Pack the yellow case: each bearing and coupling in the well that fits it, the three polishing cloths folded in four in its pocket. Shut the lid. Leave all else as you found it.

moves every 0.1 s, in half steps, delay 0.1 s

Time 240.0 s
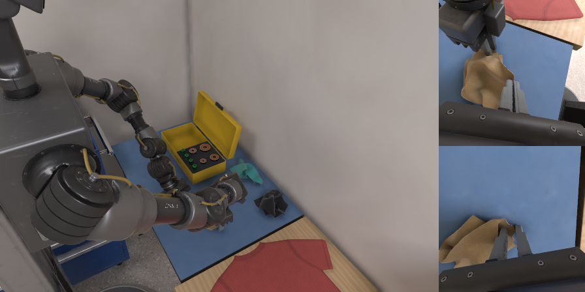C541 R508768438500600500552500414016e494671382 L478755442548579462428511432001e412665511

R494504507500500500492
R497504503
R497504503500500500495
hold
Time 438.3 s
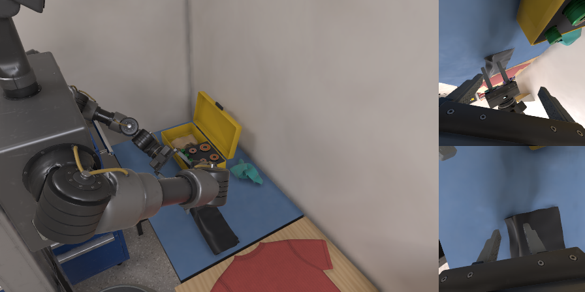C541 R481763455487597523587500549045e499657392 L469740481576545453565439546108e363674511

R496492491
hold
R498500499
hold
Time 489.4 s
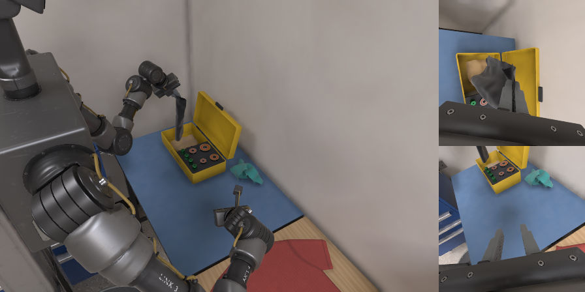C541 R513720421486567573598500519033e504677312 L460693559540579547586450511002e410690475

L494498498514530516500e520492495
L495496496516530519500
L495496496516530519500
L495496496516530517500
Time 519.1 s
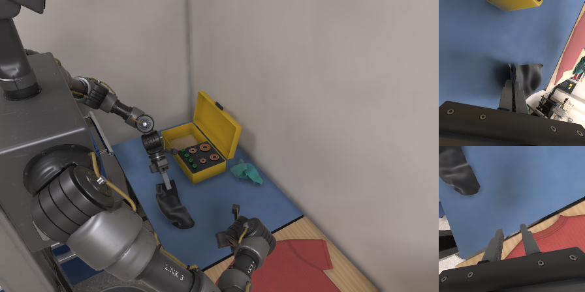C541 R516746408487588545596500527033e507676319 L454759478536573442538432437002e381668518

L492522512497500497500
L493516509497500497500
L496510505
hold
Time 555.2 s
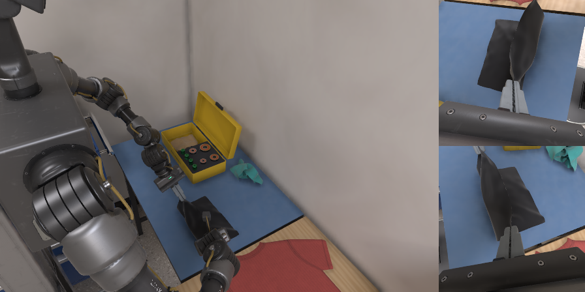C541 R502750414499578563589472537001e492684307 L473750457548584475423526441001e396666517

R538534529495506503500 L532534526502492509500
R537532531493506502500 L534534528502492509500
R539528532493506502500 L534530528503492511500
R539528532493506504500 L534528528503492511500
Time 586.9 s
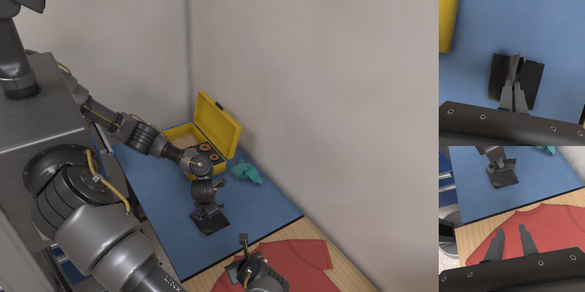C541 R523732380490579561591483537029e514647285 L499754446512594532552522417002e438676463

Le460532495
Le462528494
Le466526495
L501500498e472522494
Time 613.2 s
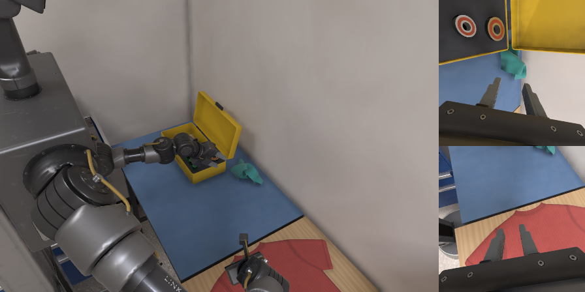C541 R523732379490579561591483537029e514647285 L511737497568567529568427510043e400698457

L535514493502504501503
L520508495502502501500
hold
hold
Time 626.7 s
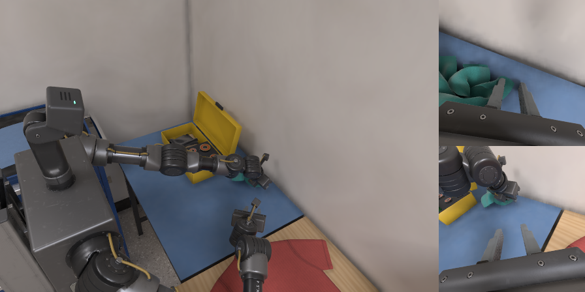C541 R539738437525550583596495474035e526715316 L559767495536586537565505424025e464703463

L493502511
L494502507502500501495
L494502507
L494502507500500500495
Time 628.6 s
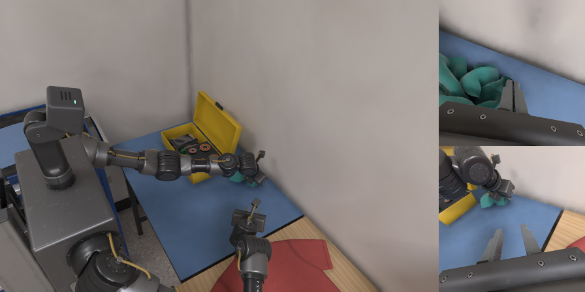C541 R539739437525550583596495474035e526715316 L555764497540585535564502423001e456717469

L489464487500506492500
L487466486502508492500
L489466487504508495500
L489466487504508495500
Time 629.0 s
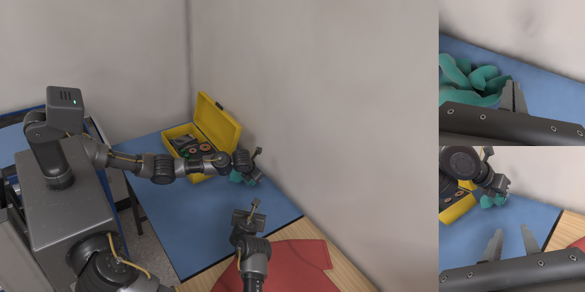C541 R539739437525550583596495474035e526715316 L553758495545582534560499420001e452722471

L489466487504508495500
L487468486504508495500
L489466487504508495500
L489470489504506495500
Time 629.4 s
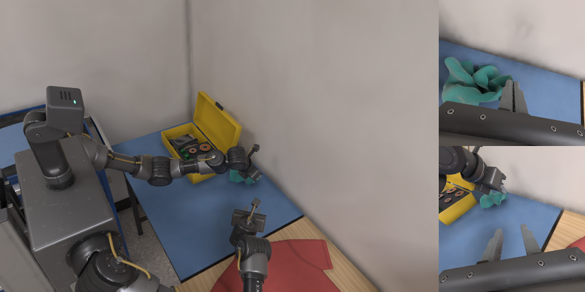C541 R539739437525550583596495474035e526715316 L551751492550580534556500417001e448727473

L491472489504506495500
L491476489503506497500
L494480492501504496500
L495484495501502496500
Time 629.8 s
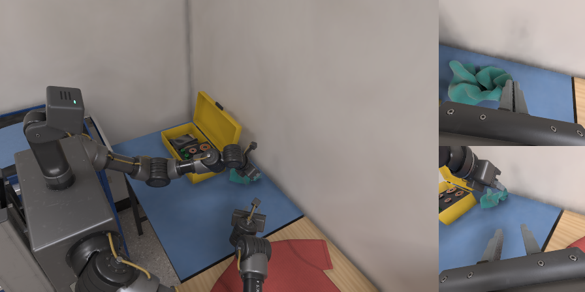C541 R539739437525550583596495474035e526715316 L549745490554577533552500415001e446729473

L497492497501502498500
hold
hold
hold
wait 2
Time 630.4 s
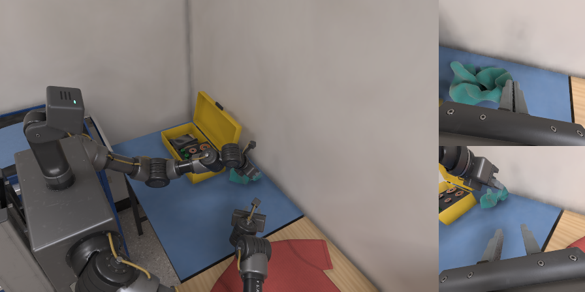C541 R539739437525550583596495474035e526715316 L548744489555576533551500414001e445730474

L500496500
Re496498499 L500492500e501490502
R500502500 L500488500e501486502
Re494494498 L500486500e499484502
R498502499e492494498 L500484500e500482500
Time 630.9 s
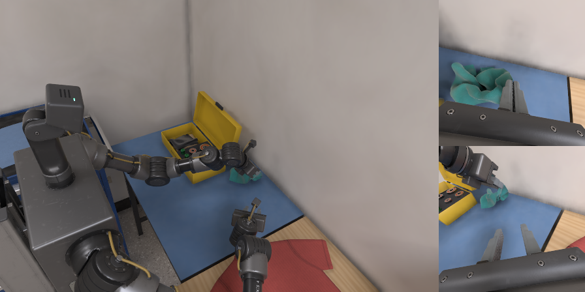C541 R539739437525550583596495474035e526715316 L548742489555576533551500414001e446728474

Re492492498 L500478500e500478500
Re490490497 L500474500e501474498
Re490488497 L500472500e501472498
Re488486497 L500470500e500468500
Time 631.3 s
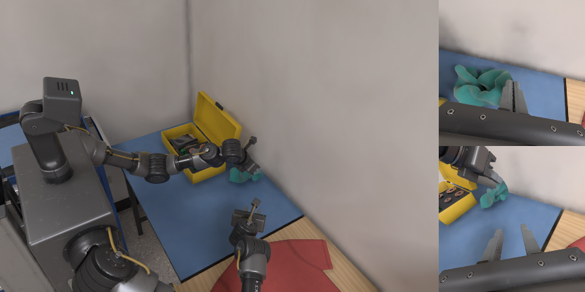C541 R539739437525550583596495474035e524713316 L549737489555576533551500414001e446724474

Re487486496 L498466499e500466500
Re486484498 L498462499e500464500
Re486482498 L498460499e500460500
Re486480498 L500458500e500458500
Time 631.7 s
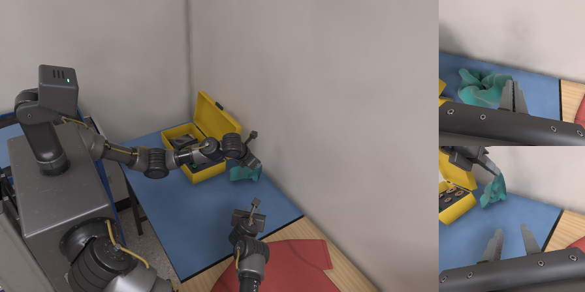C541 R539739437525550583596495474035e521709315 L548729489555577533551500414001e445715474

Re484478500 L500456500e500456500
Re484478500 L500456500e501456498
Re484478500 L500454500e500454500
Re485476502 L500452500e502454501
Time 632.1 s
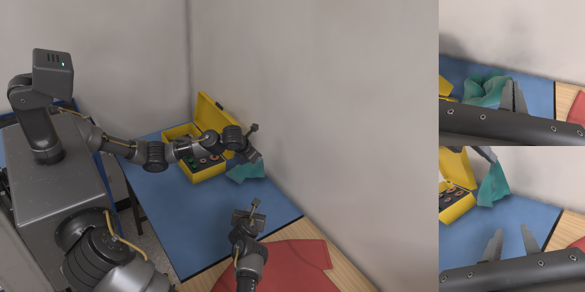C541 R539739437525550583596495474035e518704315 L549720489555576533551500414001e446706474

Re485476502 L500450500e502454501
Re484476504 L500450500e502454499
Re484474504 L500450500e502454499
R500500500e486474505 L498450499e500454500
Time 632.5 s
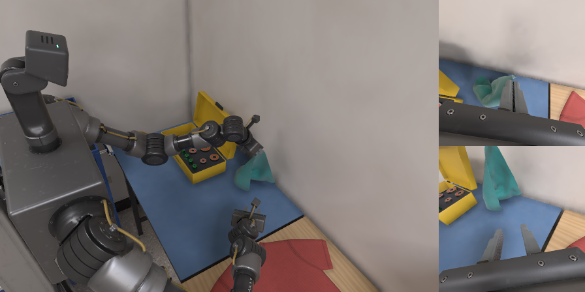C541 R539739437525550583596495474035e516701315 L549711489555576533551500414001e446699474

Re486474506 L498454499e500456500
Re486474506 L499454502e500454500
Re486472506 L500454500e501454498
Re485472508 L500454500e501454498
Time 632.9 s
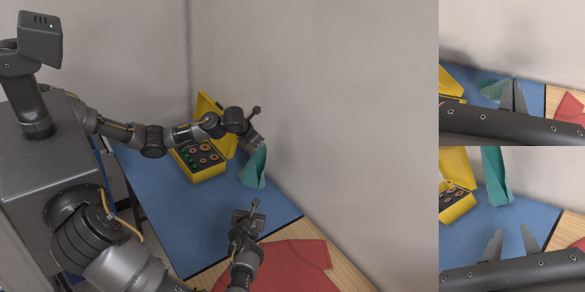C541 R539739437525550583596495474035e513695317 L549701489555576533551500414001e446690474

Re485472508 L500456500e500454500
Re487472511 L500456500e500456500
Re487472509 L500458500e500458500
Re487472511 L500462500e498458499
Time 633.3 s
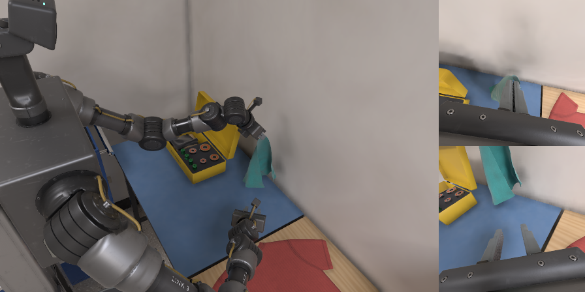C541 R539739437525550583596495474035e509688319 L549691489555576533551500414001e446678474

R500498500e486470513 L500464500e498458501
Re489472511 L498466499e498460501
Re491478510 L498470499e498468499
Re491482510 L500472500e501472498
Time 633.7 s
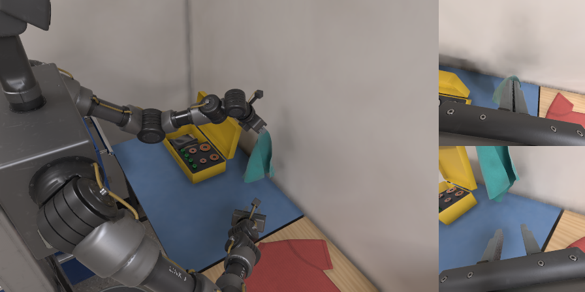C541 R539739437525550583596495474035e507683321 L548685489555576533551500414001e446672474

Re493484509 L500476500e501476498
R500498500e494486507 L500478500e500480500
Re496488505 L500482500e500484500
L500484500e500486500
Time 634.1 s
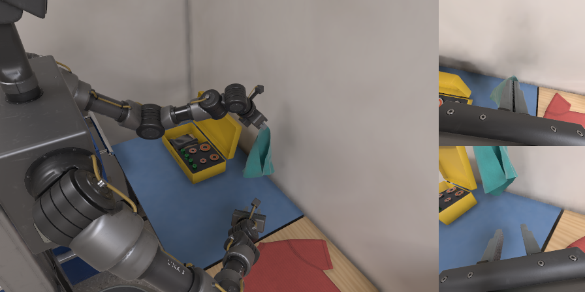C541 R539739437525550583596495474035e506680323 L549680489555576533551500414001e445667474

R500498500 L500490500e500490500
L500494500
hold
hold
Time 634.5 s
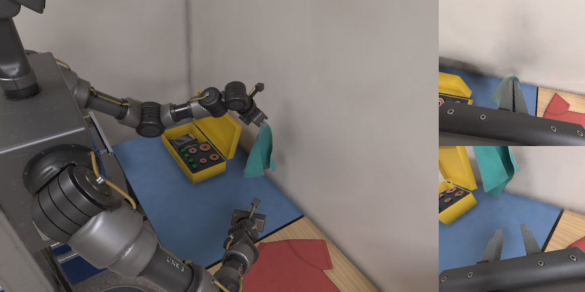C541 R539739437525550583596495474035e505678324 L549679489555576533551500414001e446665474

hold
hold
hold
hold
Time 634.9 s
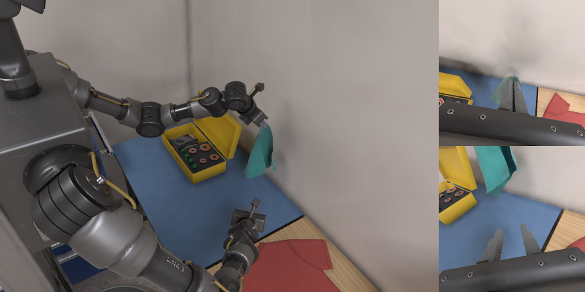C541 R539739437525550583596495474035e505678324 L549679489555576533551500414001e446665474

hold
hold
hold
hold
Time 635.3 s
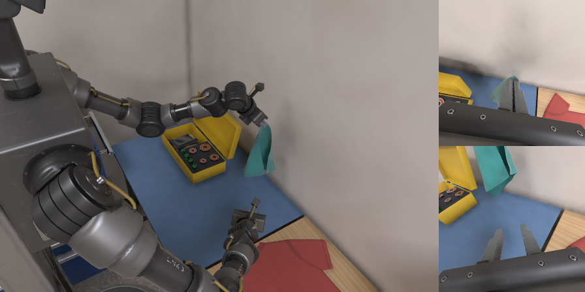C541 R539739437525550583596495474035e505678324 L549679489555576533551500414001e446665474

hold
hold
hold
hold
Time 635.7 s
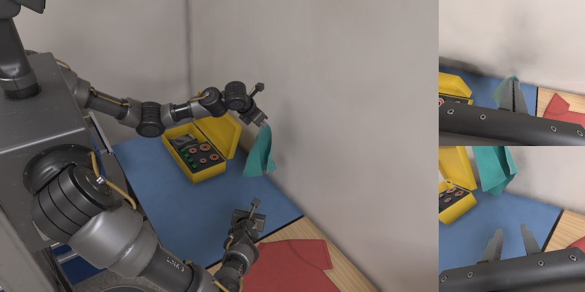C541 R539739437525550583596495474035e505678324 L549679489555576533551500414001e446665474

hold
hold
hold
hold
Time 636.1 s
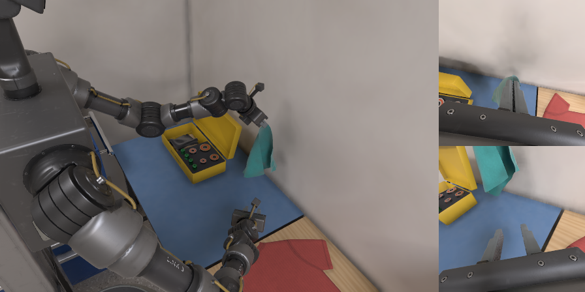C541 R539739437525550583596495474035e505678324 L549679489555576533551500414001e446665474

hold
hold
hold
hold
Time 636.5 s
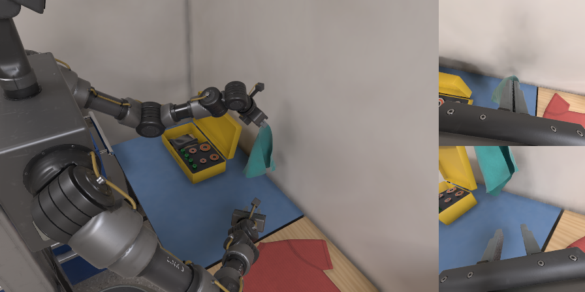C541 R539739437525550583596495474035e505678324 L549679489555576533551500414001e446665474

hold
hold
hold
hold
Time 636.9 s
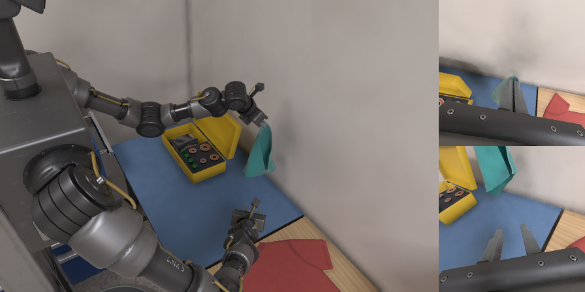C541 R539739437525550583596495474035e505678324 L549679489555576533551500414001e446665474

hold
hold
hold
hold
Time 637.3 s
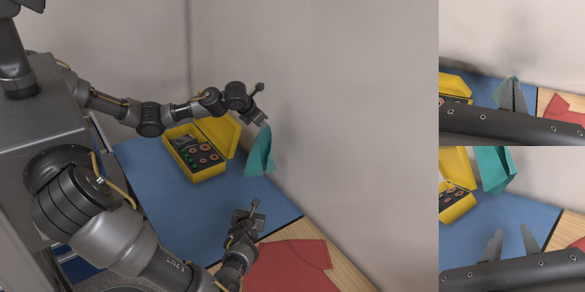C541 R539739437525550583596495474035e505678324 L549679489555576533551500414001e446665474

hold
hold
hold
hold
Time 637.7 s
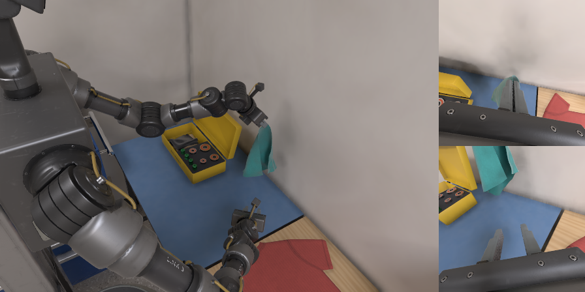C541 R539739437525550583596495474035e505678324 L549679489555576533551500414001e446665474

hold
hold
hold
hold
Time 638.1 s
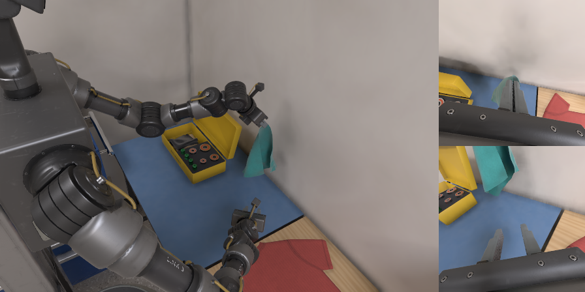C541 R539739437525550583596495474035e505678324 L549679489555576533551500414001e446665474

hold
hold
hold
hold
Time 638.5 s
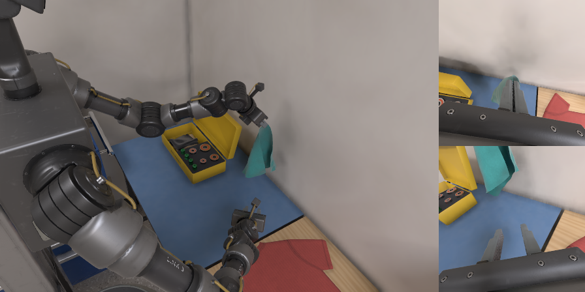C541 R539739437525550583596495474035e505678324 L549679489555576533551500414001e446665474

hold
hold
hold
hold
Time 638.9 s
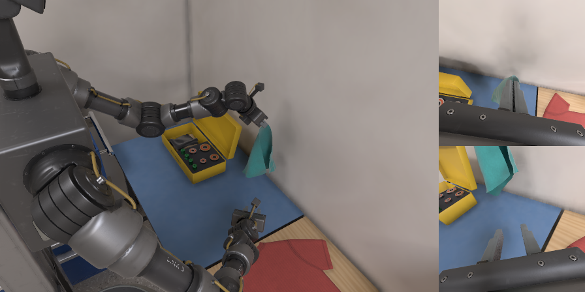C541 R539739437525550583596495474035e505678324 L549679489555576533551500414001e446665474

hold
hold
hold
hold
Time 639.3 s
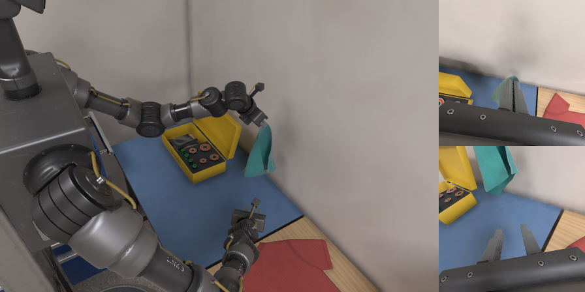C541 R539739437525550583596495474035e505678324 L549679489555576533551500414001e446665474

hold
hold
hold
hold
